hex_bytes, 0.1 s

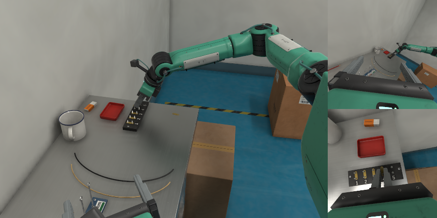R -102 717 1033, -47 88 9, 21 1 98, 9. L -99 431 347, -33 19 92, 93 -12 36, 110. Camera 759, 0 59 81, 100 0 0

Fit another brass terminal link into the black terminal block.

7F880180C800800800F15800800800800800800000
